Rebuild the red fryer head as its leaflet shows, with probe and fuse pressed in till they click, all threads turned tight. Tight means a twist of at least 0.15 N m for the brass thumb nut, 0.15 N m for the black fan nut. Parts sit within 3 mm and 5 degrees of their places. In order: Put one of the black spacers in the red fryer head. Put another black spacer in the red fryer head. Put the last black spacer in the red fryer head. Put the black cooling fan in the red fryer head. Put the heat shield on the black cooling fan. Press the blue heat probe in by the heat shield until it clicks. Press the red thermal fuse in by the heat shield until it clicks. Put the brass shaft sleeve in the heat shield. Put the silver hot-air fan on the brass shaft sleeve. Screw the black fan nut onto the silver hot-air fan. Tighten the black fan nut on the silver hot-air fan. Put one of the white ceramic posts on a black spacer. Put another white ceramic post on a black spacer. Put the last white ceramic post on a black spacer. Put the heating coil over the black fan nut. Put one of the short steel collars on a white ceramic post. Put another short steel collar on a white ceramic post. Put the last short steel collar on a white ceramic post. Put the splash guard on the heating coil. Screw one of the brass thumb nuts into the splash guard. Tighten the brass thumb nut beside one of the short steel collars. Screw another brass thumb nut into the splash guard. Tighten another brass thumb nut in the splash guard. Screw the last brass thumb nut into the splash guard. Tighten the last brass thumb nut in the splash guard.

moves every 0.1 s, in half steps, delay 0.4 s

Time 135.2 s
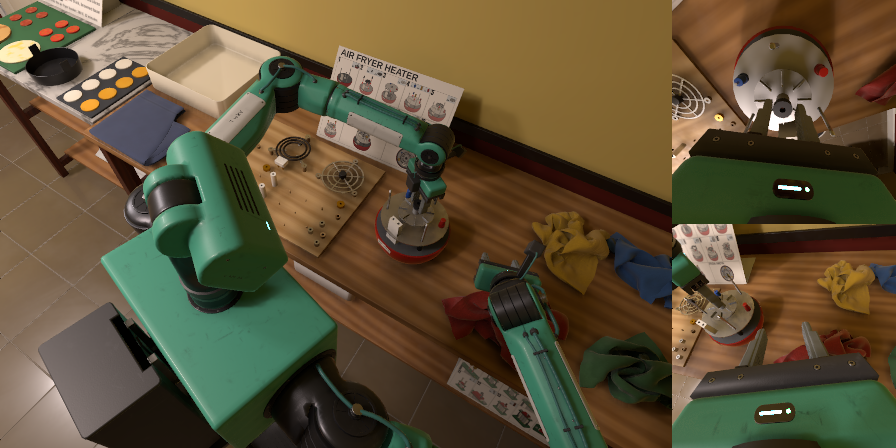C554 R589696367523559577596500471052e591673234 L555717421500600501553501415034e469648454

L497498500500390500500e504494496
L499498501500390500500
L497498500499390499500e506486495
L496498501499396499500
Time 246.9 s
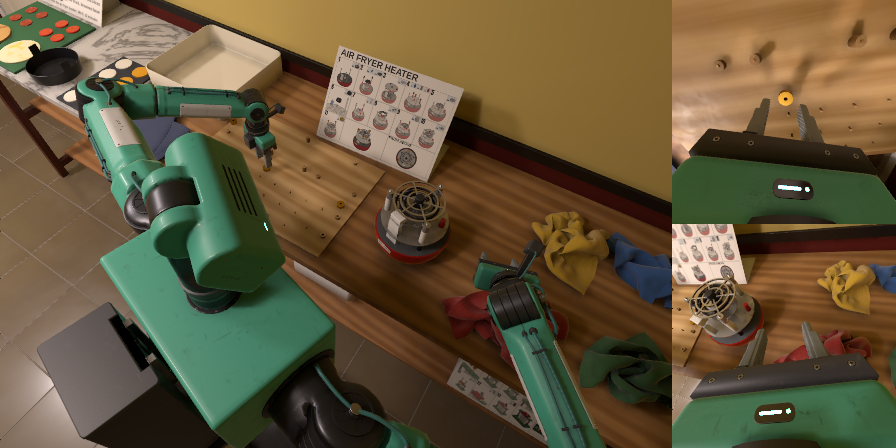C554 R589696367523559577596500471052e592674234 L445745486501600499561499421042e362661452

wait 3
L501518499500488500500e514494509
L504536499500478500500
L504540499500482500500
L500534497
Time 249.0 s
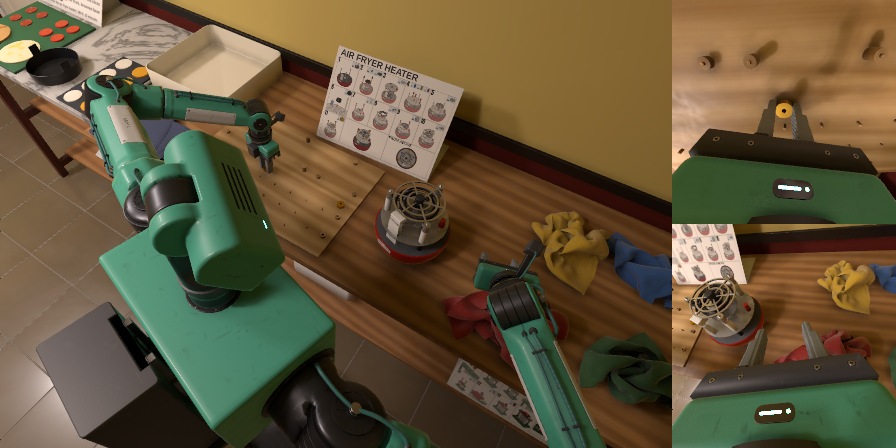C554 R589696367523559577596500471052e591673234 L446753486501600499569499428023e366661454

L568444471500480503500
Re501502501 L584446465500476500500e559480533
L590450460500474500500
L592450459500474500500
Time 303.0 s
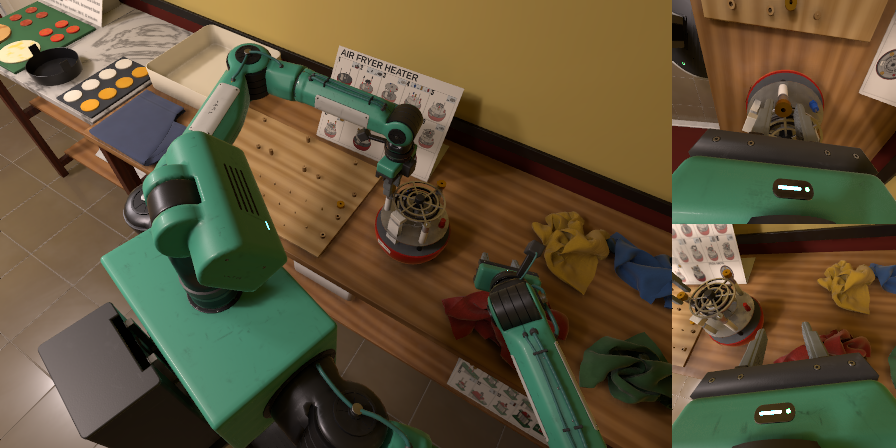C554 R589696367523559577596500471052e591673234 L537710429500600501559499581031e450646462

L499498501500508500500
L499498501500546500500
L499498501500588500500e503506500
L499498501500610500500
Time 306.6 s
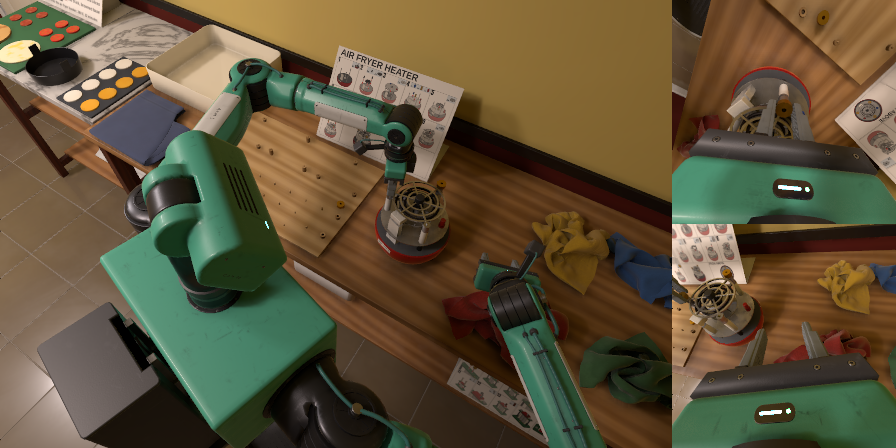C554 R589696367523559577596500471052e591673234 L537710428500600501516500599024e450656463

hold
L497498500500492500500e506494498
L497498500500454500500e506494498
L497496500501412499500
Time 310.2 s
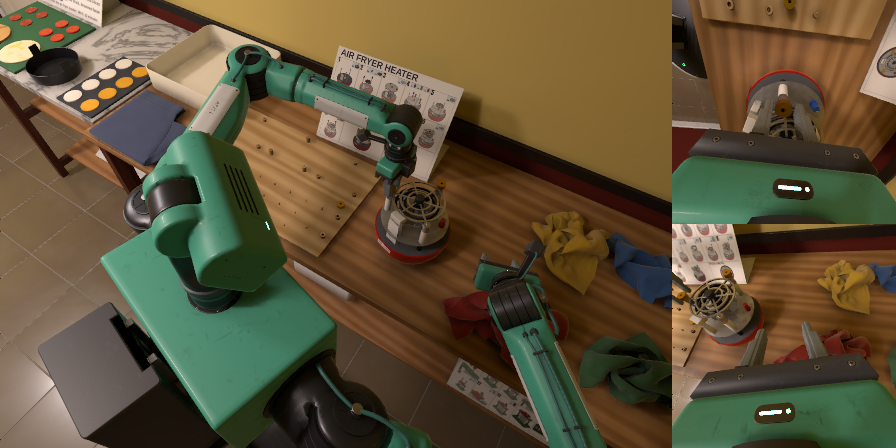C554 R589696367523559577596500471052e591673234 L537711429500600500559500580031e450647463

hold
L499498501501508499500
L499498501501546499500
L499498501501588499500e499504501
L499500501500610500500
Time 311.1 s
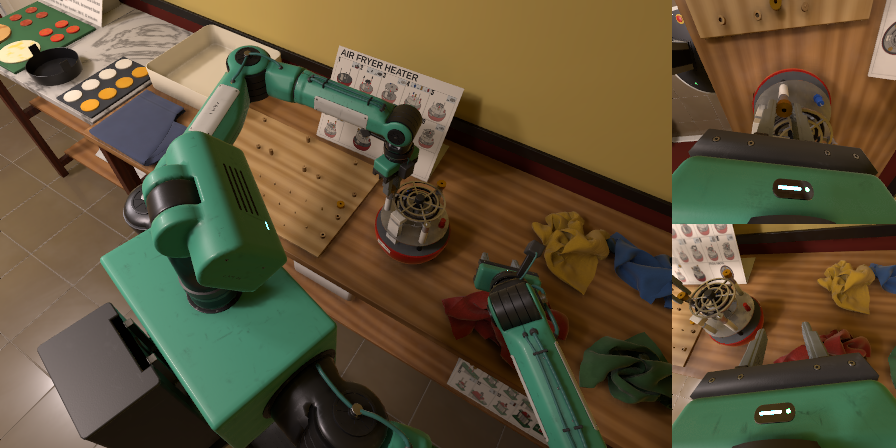C554 R589696367523559577596500471052e591673234 L537711428500600500587500549023e450648463

L499500501500614500500e503508500
L500500500500614500500
L500500500501616499500
L500500500501616499500e504506499
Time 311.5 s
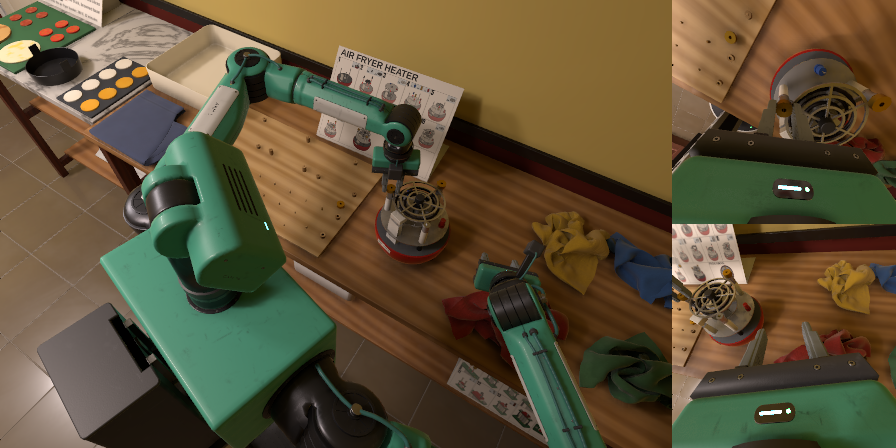C554 R589696367523559577596500471052e591674234 L536711428500600500595500469023e450650463

L500500500500616500500
L500500500500616500500
L500500500500616500500e503510500
L500500500500614500500
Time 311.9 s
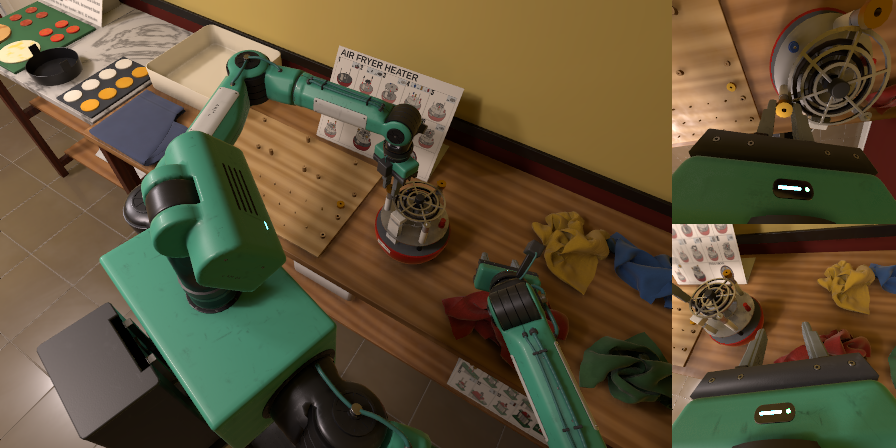C554 R589696367523559577596500471052e591673234 L536711428500600499542499409023e450651463

L500500500500614500500e504504499
L500500500500616500500
L499500499500616500500
L499500499500616500500e504504499
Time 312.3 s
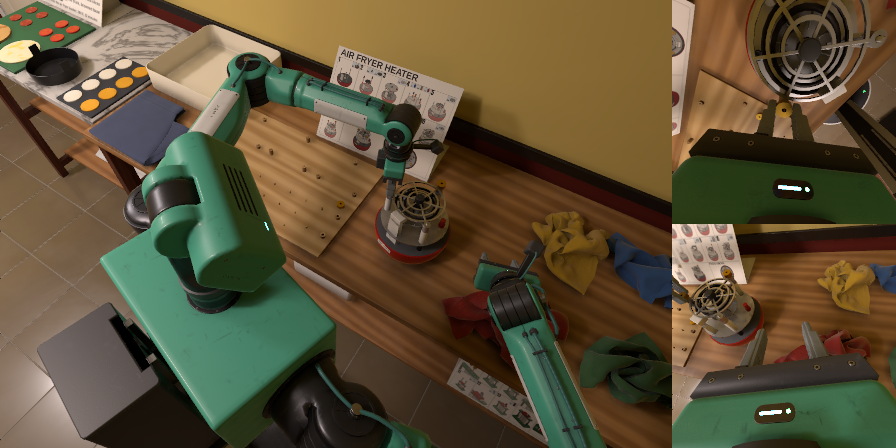C554 R589696367523559577596500471052e591673234 L536711429500600499461499408023e450653463

L499500499500616500500
L499500499500616500500
L499500499500614500500e504504499
L499500499501614501500
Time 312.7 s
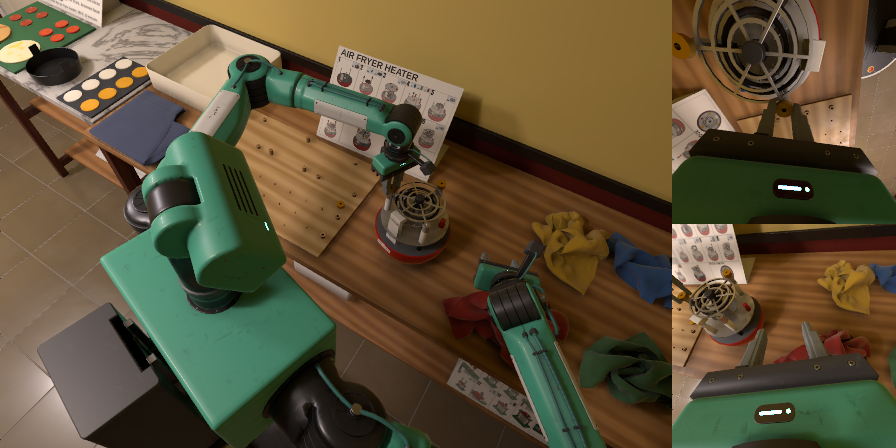C554 R589696367523559577596500471052e591674234 L536711429500600500406499466023e450654463

L499500499501614501500
L499500499501614501500e504504499
L497500500500614500500
L497500500500614500500
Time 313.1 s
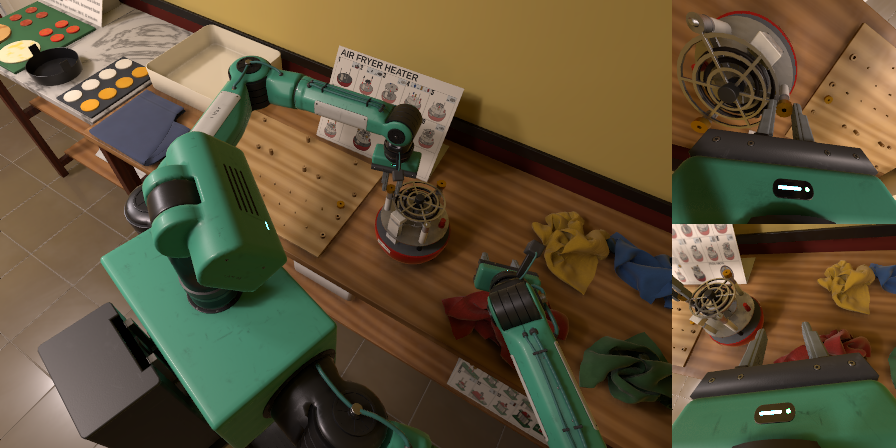C554 R589696367523559577596500471052e591673234 L537711429500600500412500547023e450654463

L497500500500606500500e504506499
L497500500500568500500
hold
L497500500500504500500
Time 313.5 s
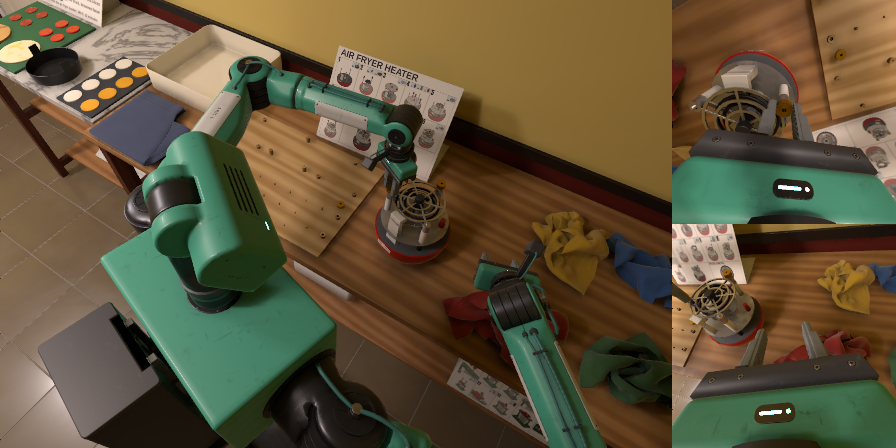C554 R589696367523559577596500471052e591674234 L537711429500600500475499597023e450655463

hold
L497500500500500500510
L497500500500500500508
hold
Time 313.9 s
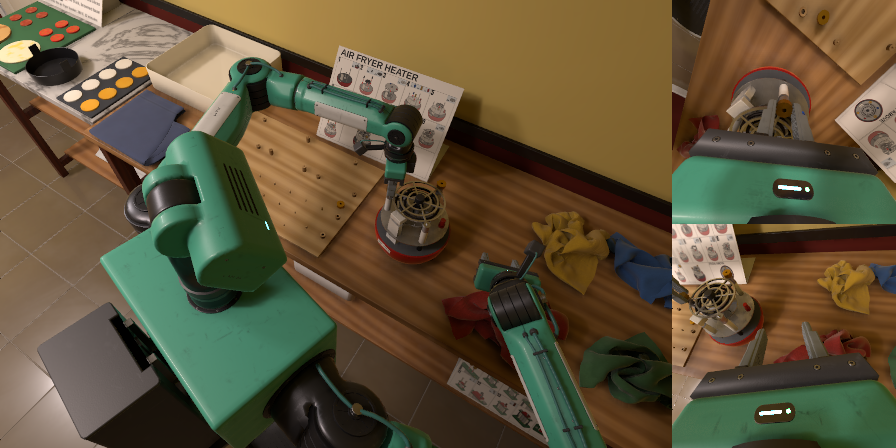C554 R589696367523559577596500471052e591673234 L537711429500600501516500599023e450655463

L497498500500498500500
L497498500500490500500
L497498500500454500500
L497498500500414500500e506494498
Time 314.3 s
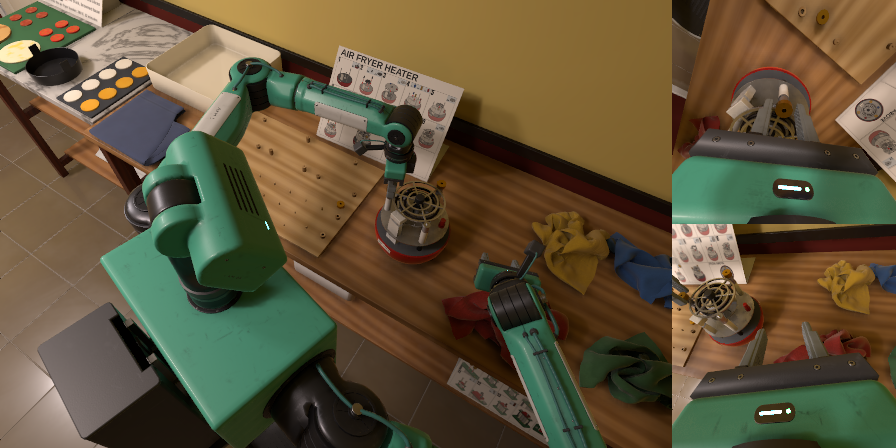C554 R589696367523559577596500471052e591673234 L537711429500600501516499599031e450656463

L497498500500392500500
L497496500501388499500
L497498500501386499500
L497500500500386500500e500496500
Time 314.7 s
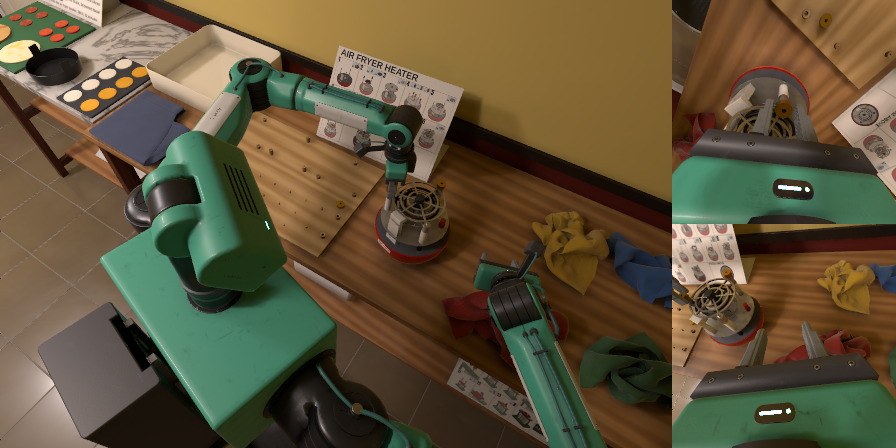C554 R589696367523559577596500471052e591673234 L537711429499600500494500600031e450655463

L497500500499386499500
L499498499500388500500
L496498498500388500500e506494498
L497498500500388500500
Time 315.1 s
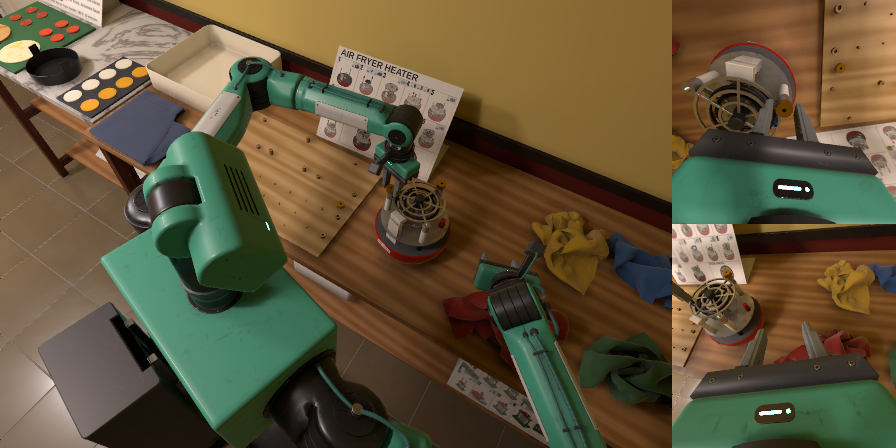C554 R589696367523559577596500471052e591673234 L537711429499600500423499564031e450655463

L497498500500388500500
L497498500500386500500e500500500
L497498500500386500500
L497498500501388499500e501492499
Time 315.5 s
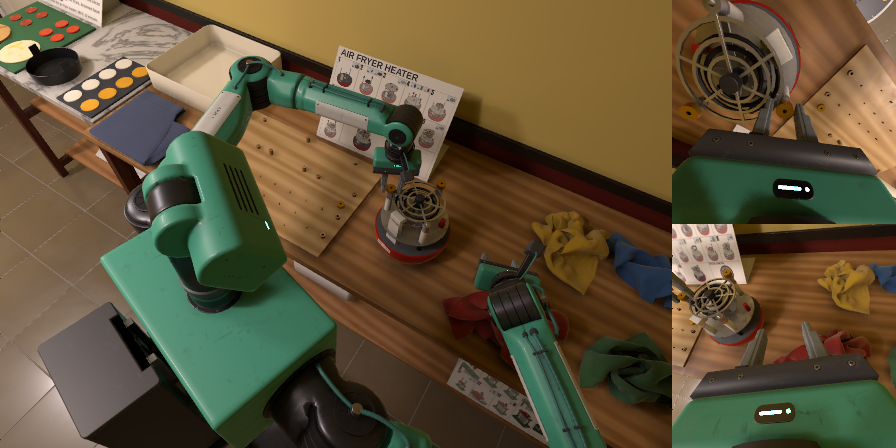C554 R589696367523559577596500471052e591673234 L537711428499600500401499487031e450653463

L497498500501388499500
L497498500499386499500
L497498500499386499500e500498500
L497500500500388500500
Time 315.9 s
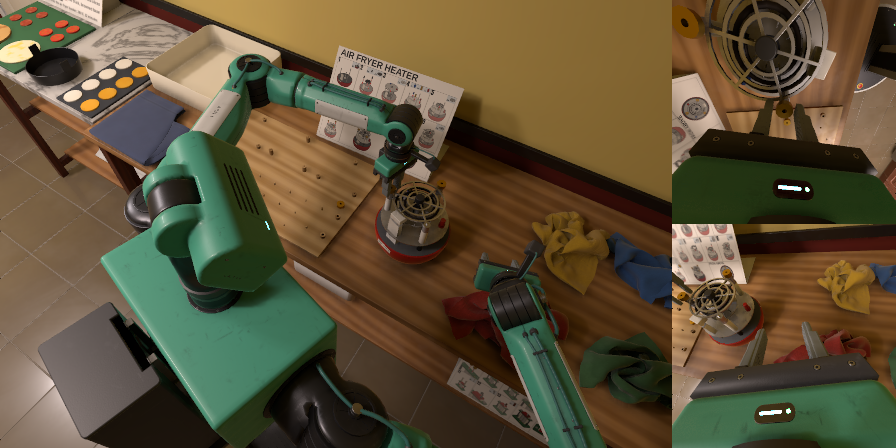C554 R589696367523559577596500471052e591674234 L537711428499600499442499418031e450653463

L499498499500388500500e506492498
L499500499500388500500
L497498500499388499500e501492499
L496498501499388499500
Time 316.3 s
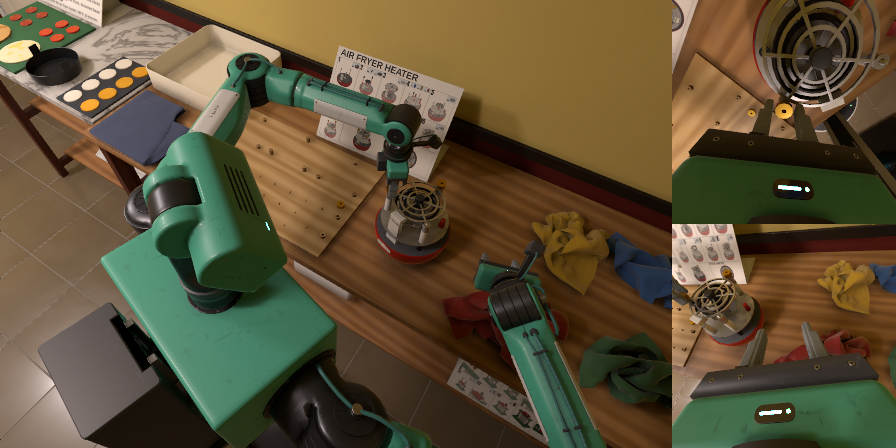C554 R589696367523559577596500471052e591673234 L537711429500600500521499402031e450652463

L496496501501386499500
L497498500500386500500e506494498
L499498499500388500500
L497498500500388500500
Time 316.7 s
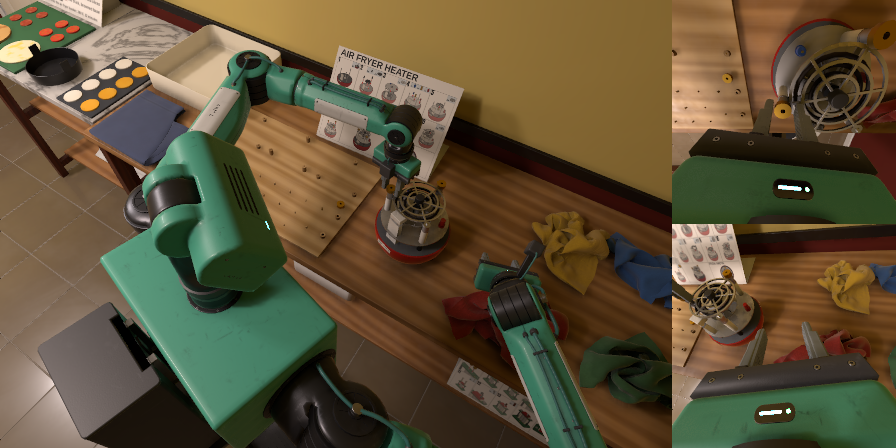C554 R589696367523559577596500471052e591673234 L537711429501600500585499448031e450650463

L497500500500388500500e501494499
L497500500500394497500
L497498500501432499500
L497496500500474500500
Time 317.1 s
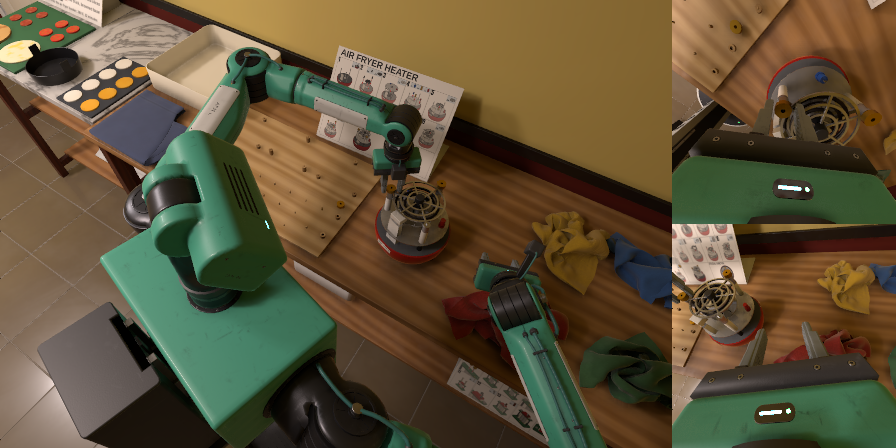C554 R589696367523559577596500471052e591673234 L537711429500600501596500527031e450649463

hold
L497498500500500500469
hold
hold
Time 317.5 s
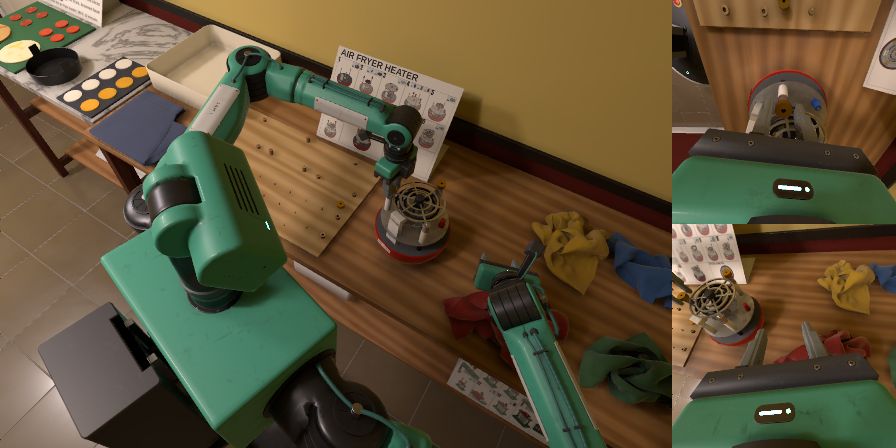C554 R589696367523559577596500471052e591673234 L537711429500600501563499577031e450648463

hold
L499498501500508497500
L499498501499546499500e500500500
L499498501500588500500
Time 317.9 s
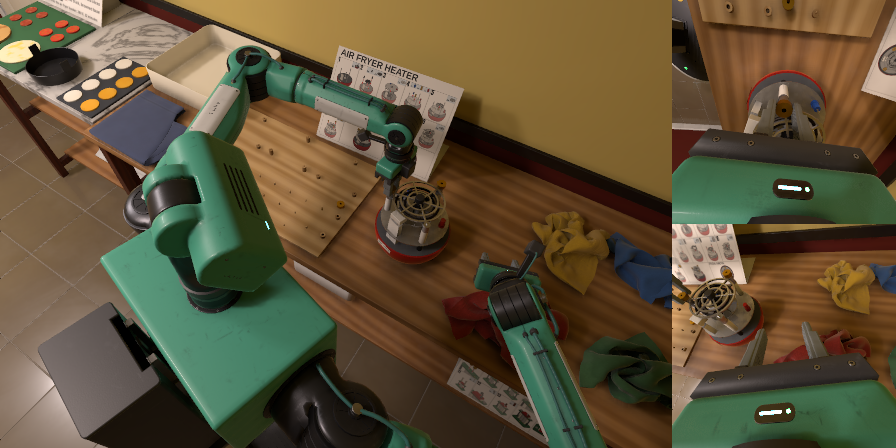C554 R589696367523559577596500471052e591673234 L537711428500600501563500578023e450648462

L499498501501608499500
L499500501501614499500e503510500
L499500501501614499500
L499500501500614500500
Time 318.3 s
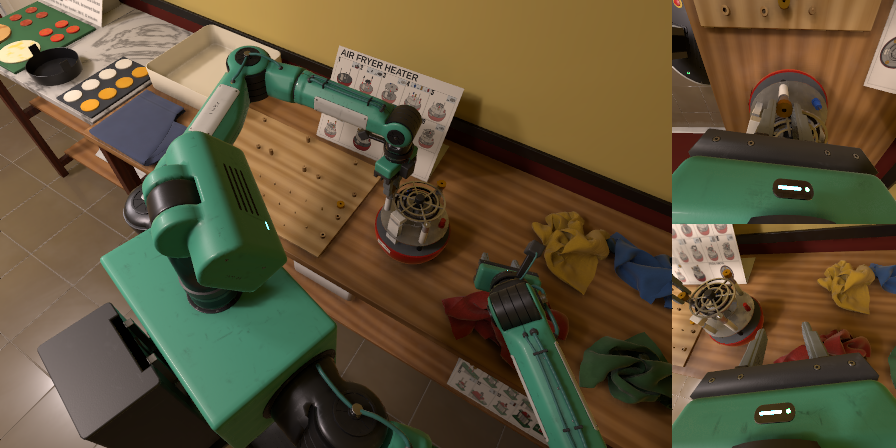C554 R589696367523559577596500471052e591673234 L537711428500600500578500562022e450648463

L499500501500614500500e504504499
L499500501501614499500
L500500500501614499500
L500500500500614500500
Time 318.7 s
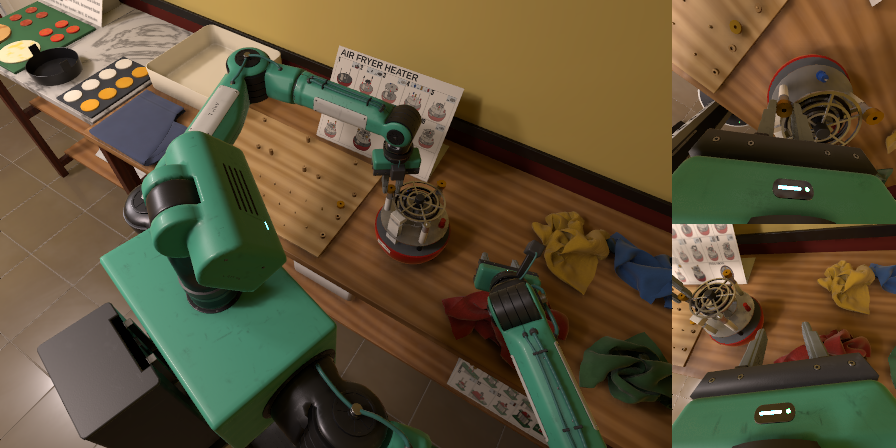C554 R589696367523559577596500471052e591673234 L536711428500600500599500486022e450650463

L500500500500614500500e504504499
L500500500500614500500
L500500500500614500500
L500500500500614500500
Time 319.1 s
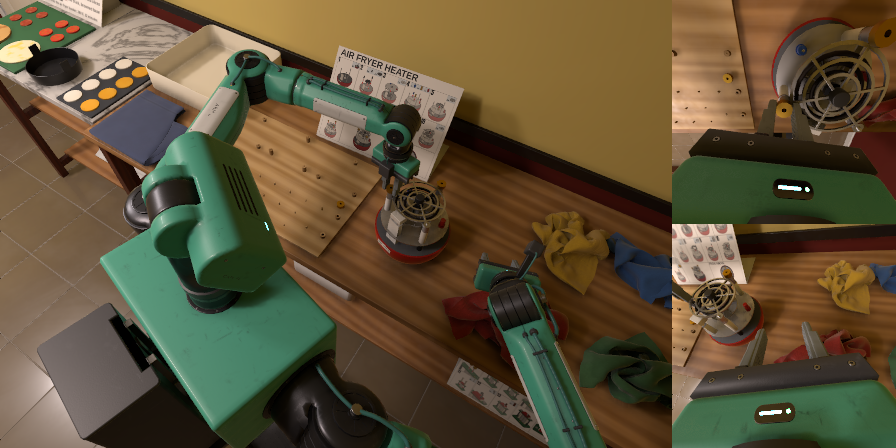C554 R589696367523559577596500471052e591673234 L536711428500600499557499418022e450652463

L500500500500616500500e504504499
L500500500500616500500
L500500500500614500500
L499500499500614500500e504504499
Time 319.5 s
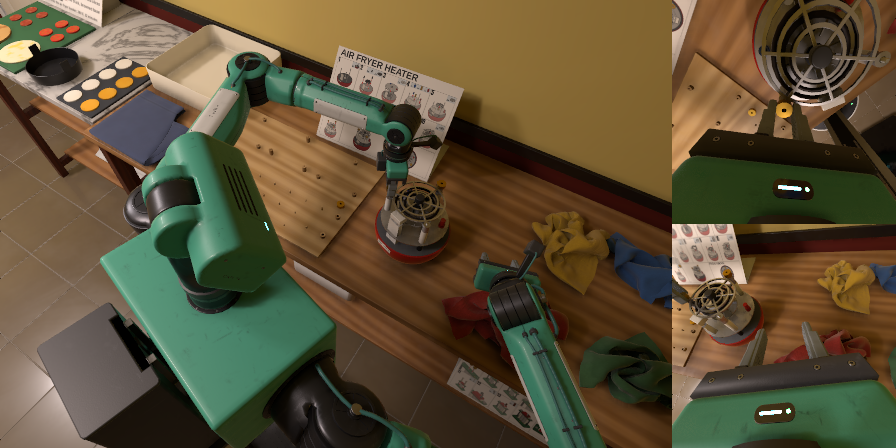C554 R589696367523559577596500471052e591674234 L536711429500600499479499402022e450653463

L499500499500614500500
L499500499500614500500
L499500499500614500500
L499500499500614500500e504504499
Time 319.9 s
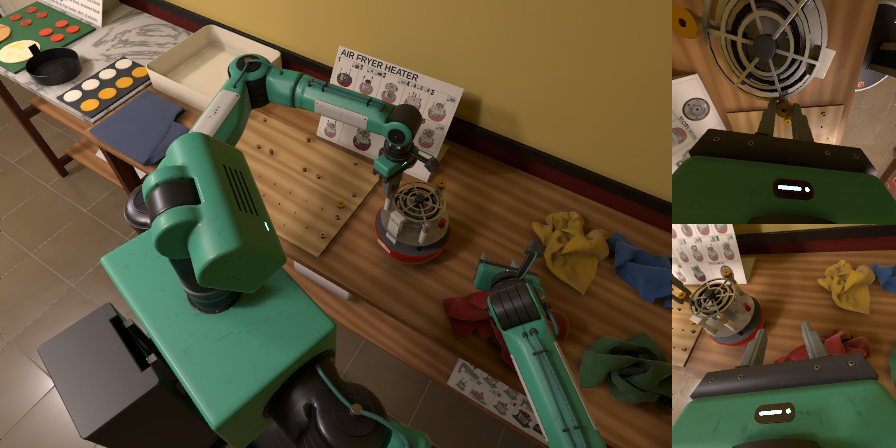C554 R589696367523559577596500471052e591674234 L536711429499600500414499449022e450653463

L499500499500612500500
L499500499500612500500
L499500499500612500500e504504499
L499500499500614500500
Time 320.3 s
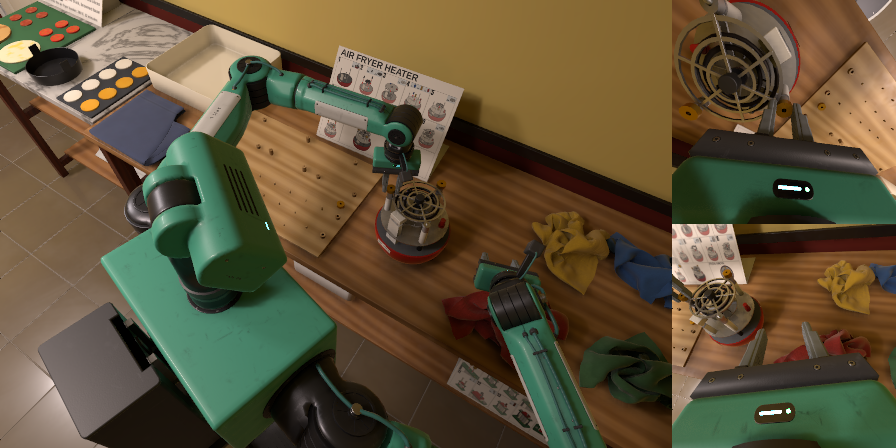C554 R589696367523559577596500471052e591674234 L537711429499600500404499529022e450655463

L497500500501614501500
L497500500501606501500e504506499
L497500500501566501500
L497500500500526500500
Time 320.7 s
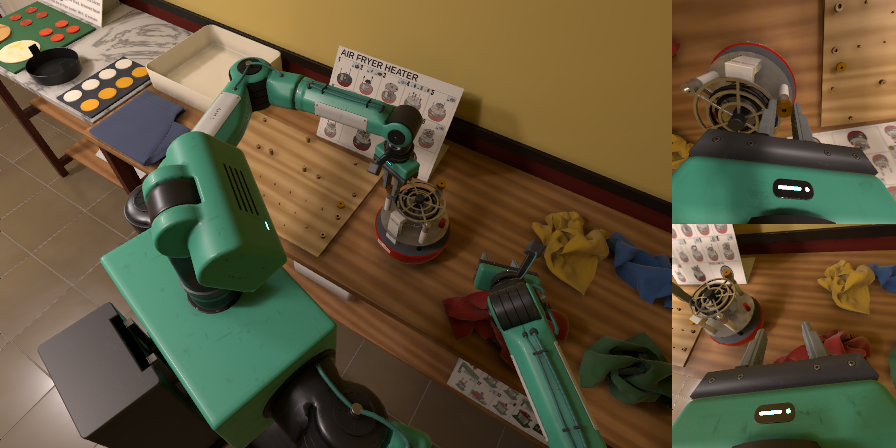C554 R589696367523559577596500471052e591673234 L537711429500600500456500590022e450655463

hold
hold
L497500500500498500510
L497500500500498500509
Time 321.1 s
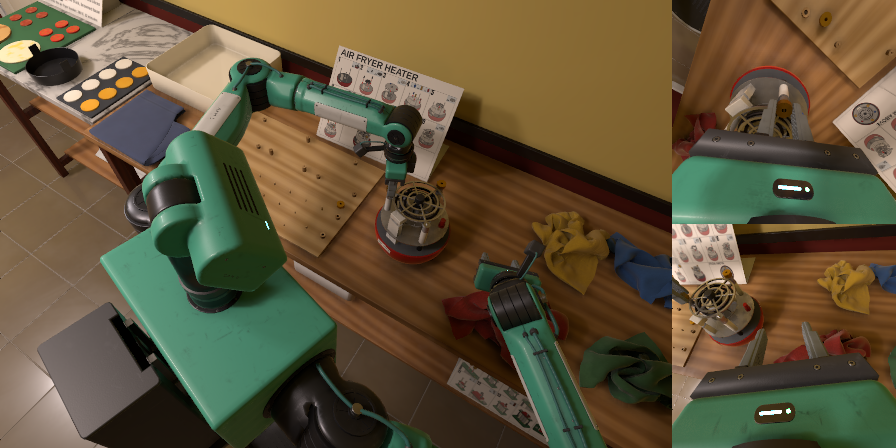C554 R589696367523559577596500471052e591673234 L537711429500600500515500599022e450656463

hold
hold
L497498500500494500500
L497498500500456500500
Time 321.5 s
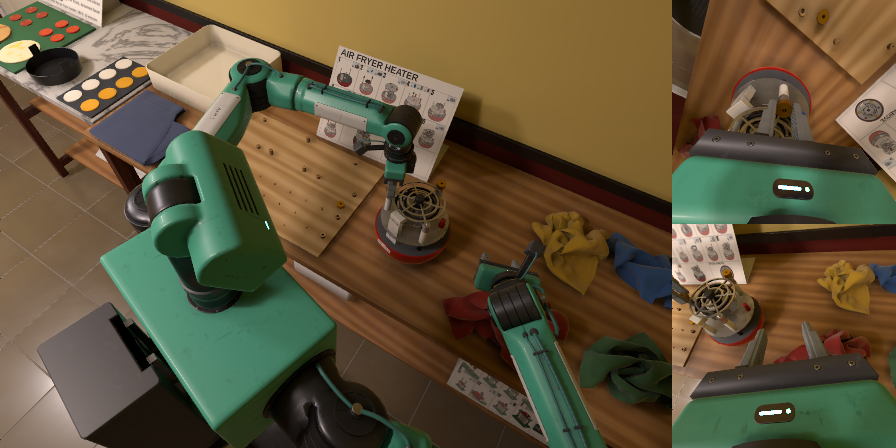C554 R589696367523559577596500471052e591673234 L537711429500600500516500599032e450656463

L497498500500414500500e506494498
L497498500500394500500
L497496500500390500500
L497498500500390500500e506494498
